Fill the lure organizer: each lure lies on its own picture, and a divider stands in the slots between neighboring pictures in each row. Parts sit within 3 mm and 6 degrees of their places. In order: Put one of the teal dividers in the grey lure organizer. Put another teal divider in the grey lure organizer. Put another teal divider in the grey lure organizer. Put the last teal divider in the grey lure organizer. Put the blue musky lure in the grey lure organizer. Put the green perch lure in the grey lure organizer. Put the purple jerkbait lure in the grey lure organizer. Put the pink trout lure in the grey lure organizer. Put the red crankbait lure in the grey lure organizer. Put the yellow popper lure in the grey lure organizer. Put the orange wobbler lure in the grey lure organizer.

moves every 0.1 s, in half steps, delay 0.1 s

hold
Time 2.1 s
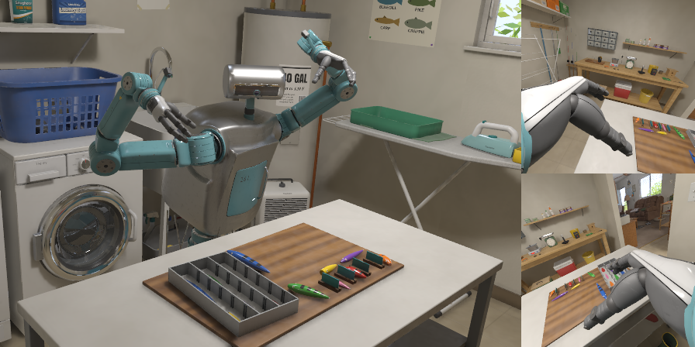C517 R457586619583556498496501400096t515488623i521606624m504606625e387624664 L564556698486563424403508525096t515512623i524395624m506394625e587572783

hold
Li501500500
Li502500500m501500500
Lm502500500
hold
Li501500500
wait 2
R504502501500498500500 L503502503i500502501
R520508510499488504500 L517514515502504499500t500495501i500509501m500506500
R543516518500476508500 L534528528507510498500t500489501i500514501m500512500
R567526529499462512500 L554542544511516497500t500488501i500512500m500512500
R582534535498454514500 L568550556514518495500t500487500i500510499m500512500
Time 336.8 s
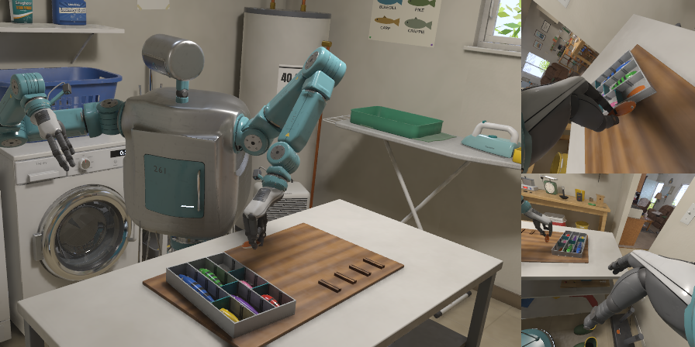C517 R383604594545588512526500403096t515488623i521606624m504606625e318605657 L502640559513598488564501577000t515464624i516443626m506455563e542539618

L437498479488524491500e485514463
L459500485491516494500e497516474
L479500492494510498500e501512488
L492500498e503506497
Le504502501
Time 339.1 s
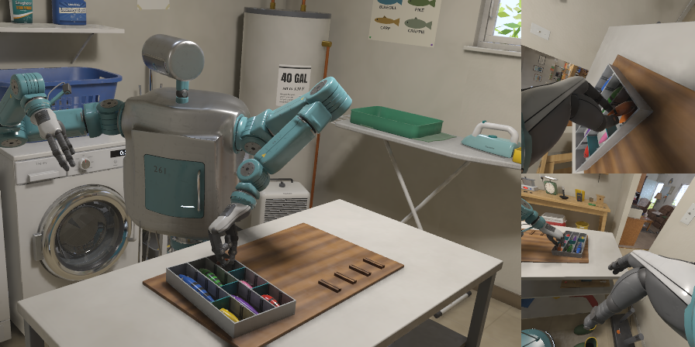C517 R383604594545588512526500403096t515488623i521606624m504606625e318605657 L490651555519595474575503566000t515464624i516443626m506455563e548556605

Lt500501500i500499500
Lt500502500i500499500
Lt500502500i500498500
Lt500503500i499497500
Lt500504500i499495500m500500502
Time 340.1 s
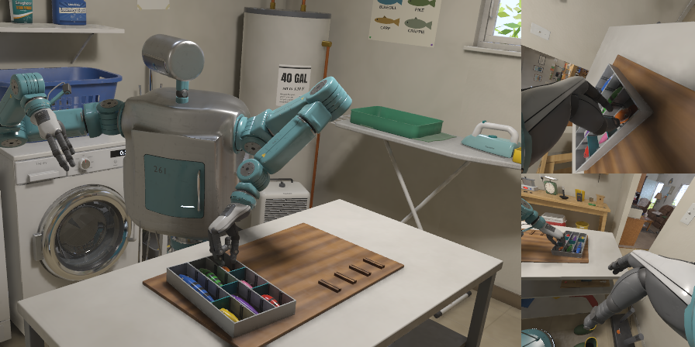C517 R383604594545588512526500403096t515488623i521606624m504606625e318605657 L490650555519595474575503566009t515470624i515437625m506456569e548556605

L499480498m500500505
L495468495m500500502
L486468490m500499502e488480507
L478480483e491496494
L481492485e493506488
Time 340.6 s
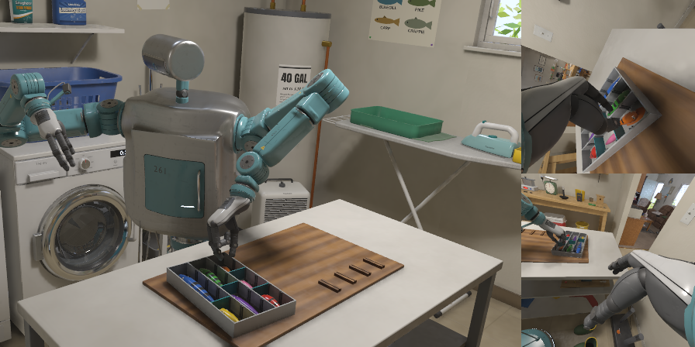C517 R383604595545588512526500403096t515488623i521606624m504606625e318605657 L488644553519595474575503566009t515470624i515436625m507457574e546552606

Le496504493
hold
hold
L500500500
hold
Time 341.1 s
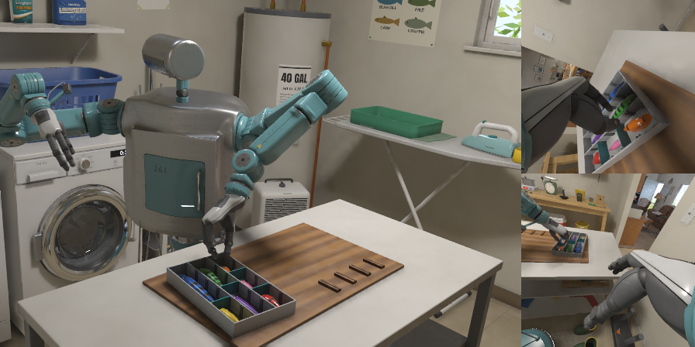C517 R383604594545588512526500403096t515488623i521606624m504606625e318605657 L486644552519595474575503566009t515470624i515436625m507456574e545552605

hold
hold
L501498498
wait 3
L505504504503508503500t500495500i500504500e515510506
L509508506507516506500
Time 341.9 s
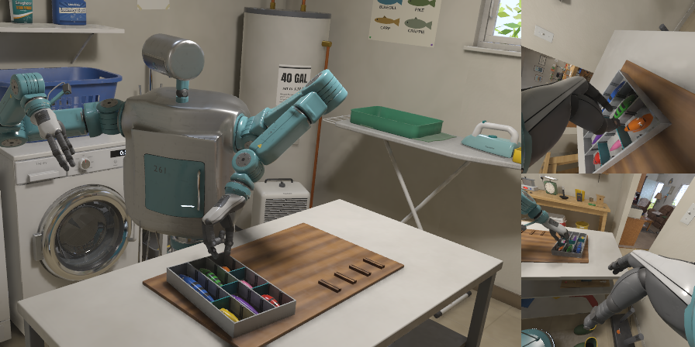C517 R383604594545588512526500403096t515488623i521606624m504606625e318605657 L486644552518595475577503564008t515469624i515437625m507456574e546552606

L512510508509520506500t500495500
L511510507509522506500t500496500i500504500
L509510505507520506500t500498499i500502499
L511514505507518504500t501494498i501506498m500500498
L511516505509518505500t500501500i500501500m499500500
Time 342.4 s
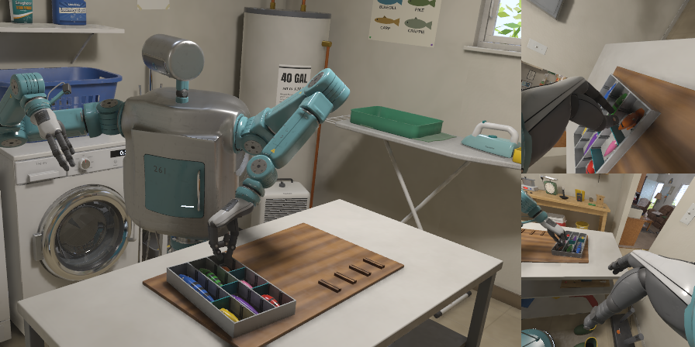C517 R383604594545588512526500403096t515488623i521606624m504606625e318605657 L489647554508597479587503549000t515463624i516443624m507456574e546551607

L509516506509518505500t500497500i500502500
L505522504t500495499i501504499m500500498
L502526501502504501500t500491497i501508497m500500497
L500524500t500502501i500497501m500500501
L500514500t500501500i500499501m500500501
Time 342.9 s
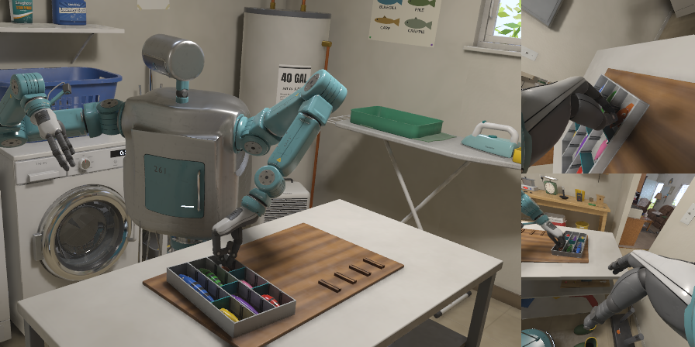C517 R383604594545588512526500403096t515488623i521606624m504606625e318605657 L490652555504598483591503541000t515459623i517447624m506456572e545553604

L500506500m500500499
L500502500t500501500i500498500m500500501
Lt500497499i500502499m500500501
Lt500494498i500505498m500500498
Lt501492498i501507498
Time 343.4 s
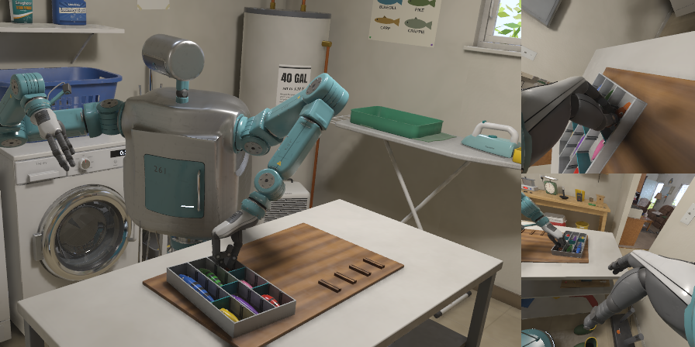C517 R383604594545588512526500403096t515488623i521606624m504606625e318605657 L490653555504598483591503542000t515459623i517446624m506456573e546554604

hold
Lt500505501i499495501m500500503
L500498500t500501500i499500500
L500496500t500498499i500503499m500500499
Lt500503501i500499501m500500501
hold
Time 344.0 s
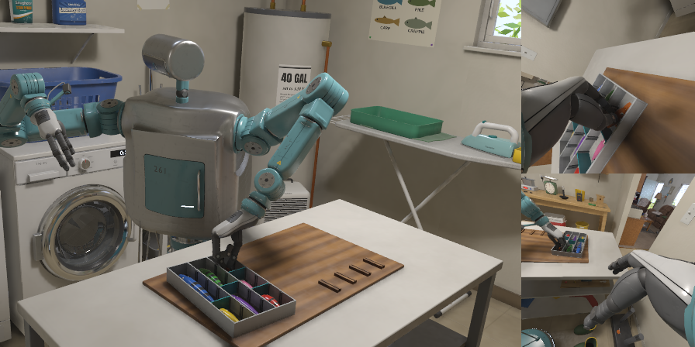C517 R383604594545588512526500403096t515488623i521606624m504606625e318605657 L490653555504598483591503542000t515459623i516446624m506456572e546553604

hold
hold
hold
L500502500
L501504498
L501504498
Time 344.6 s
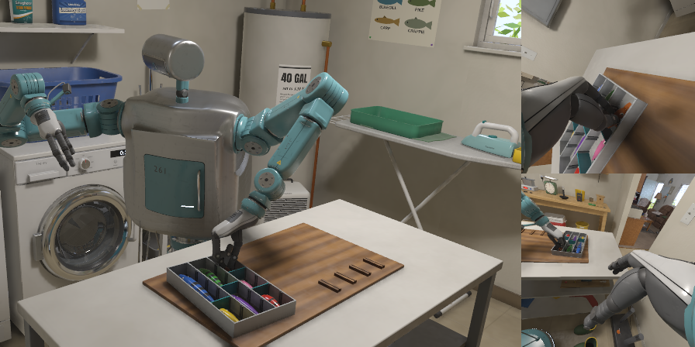C517 R383604594545588512526500403096t515488623i521606624m504606625e318605657 L490653555504598483591503542000t515463624i516444625m506456574e546554604

hold
hold
L502500501496500505500
L504500501495500511500
L504500501495500509500
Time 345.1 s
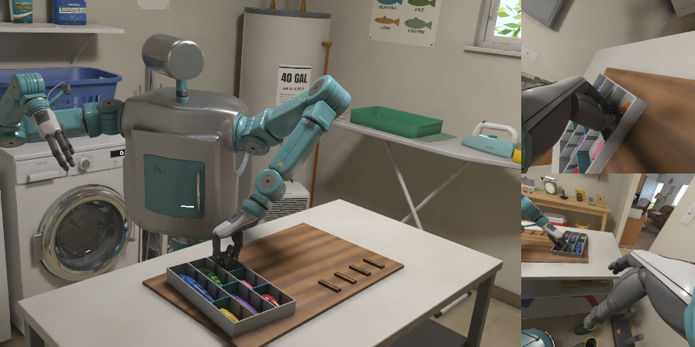C517 R383604594545588512526500403096t515488623i521606624m504606625e318605657 L490653554501598481591507542000t515463624i516444625m506456574e550557605

hold
hold
hold
hold
L501502502
L501502502
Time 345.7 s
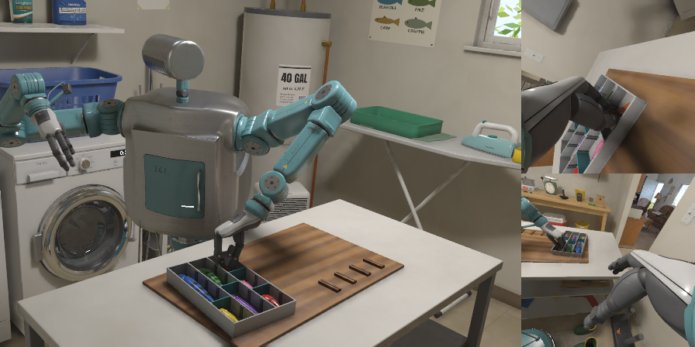C517 R383604594545588512526500403096t515488623i521606624m504606625e318605657 L490654555499598480591509542000t515463624i516444625m506456574e552559606

hold
hold
hold
L499502504502500499500
L496502505503500497500
L494500507504500495500
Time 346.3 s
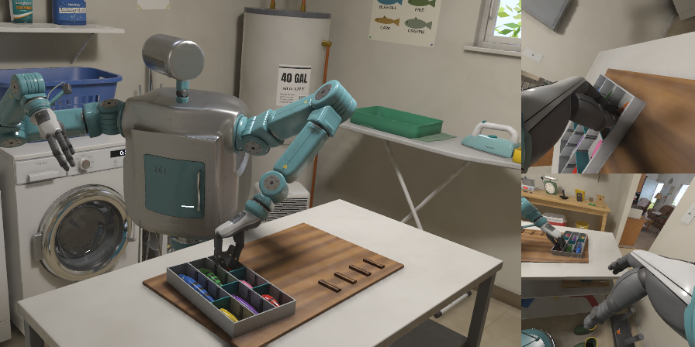C517 R383604594545588512526500403096t515488623i521606624m504606625e318605657 L490654555500598481591508542000t515462624i516444625m506456574e551558606

L494500509502500494500i499500500
L495502509502500494500
L495502509504500495500
L496502507504500495500t501501501
L496500507502500494500
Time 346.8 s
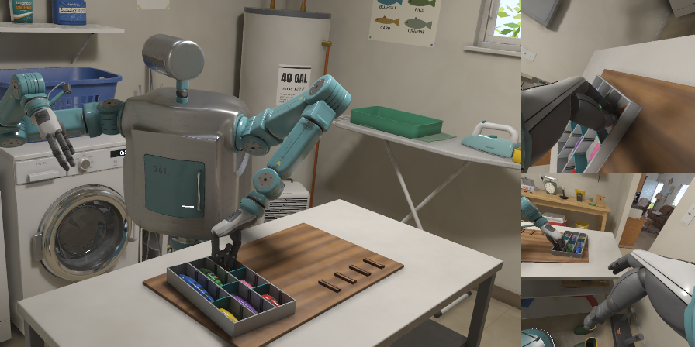C517 R383604594545588512526500403096t515488623i521606624m504606625e318605657 L489654557505598484591502542000t515462624i516443626m506456574e547554605

L496494505501500496500t501501501
L499488502
L500472500t501501500
L499458496500496500500t500500499
L498460479497484497500
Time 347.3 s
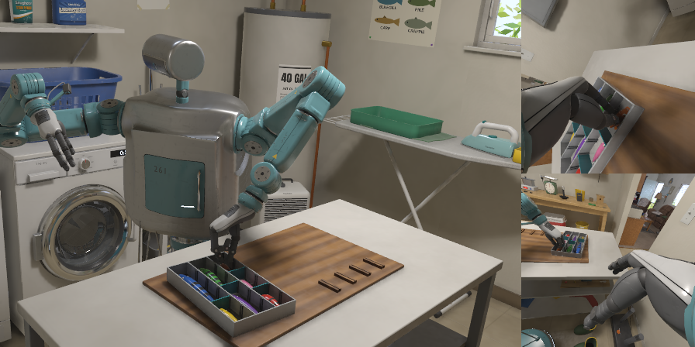C517 R383604595545588512526500403096t515488623i521606624m504606625e318605657 L488647557508598484590500544000t516463625i516443626m506456574e542547607

L496472462493472494500
L497484458491468494500
L497490466493474496500e515520490
L499494481496484499500e516518494
L502498494498494499500
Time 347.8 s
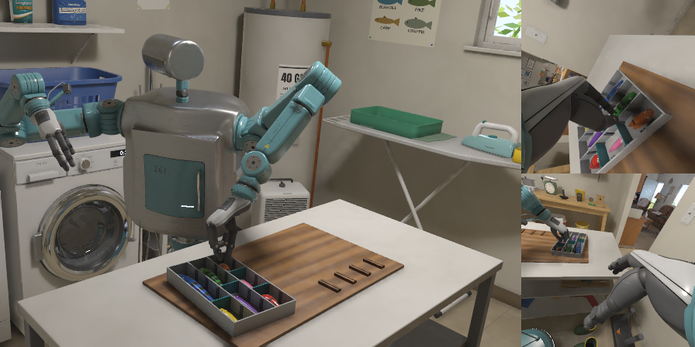C517 R383604594545588512526500403096t515488623i521606624m504606625e318605657 L488644549515597482579499562000t515463624i516443626m506456574e541548606

L501500498
hold
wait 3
L498500499
hold
hold
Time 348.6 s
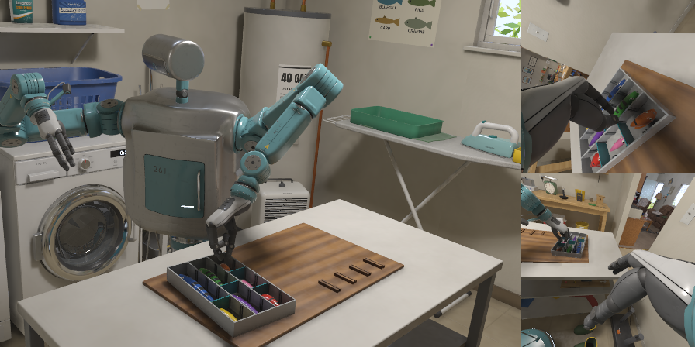C517 R383604594545588512526500403096t515488623i521606624m504606625e318605657 L488644549515597481579500562000t515463624i516443626m506456574e542548606

hold
L502502501500512500500t500496500i501505500
L501502502499526498500
L499502502497540497500t500496500i501506499
L499502502496550499500t499496500
L503504503496556499500t500498499i501504499e479494492
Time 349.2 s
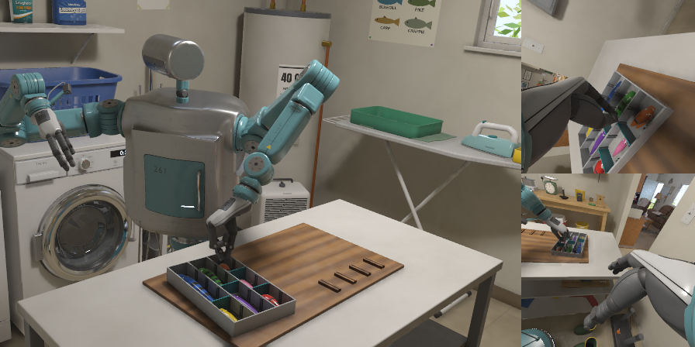C517 R383604594545588512526500403096t515488623i521606624m504606625e318605657 L488644549512596477590499543000t515460624i517448626m506456574e536545606

L505506505498558499500t500496499i500505499m500500498e499508489
L505506505498558499500i501506498m500500497e512520487
L503504503496558499500m500500497e522528487
L503504503496558499500t501495499m500500497e529538485
L505506504498558501500t500496499i500499500m500500499e533544484
